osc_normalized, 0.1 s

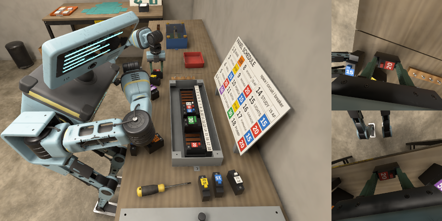R 307 96 923, -1 1 -100, -15 99 1, 54. L 346 446 923, -1 0 -100, 97 25 -1, 54. Base. Camera 563 -608 1565, -11 72 -68, 99 13 -2

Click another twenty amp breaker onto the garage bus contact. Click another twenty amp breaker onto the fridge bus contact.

[0.000, 0.000, 0.000, 0.000, 0.000, 0.000, 0.02, -0.002, 0.002, -0.007, 0.000, 0.000, 0.000, 0.02, 0.000, 0.000, 0.000]
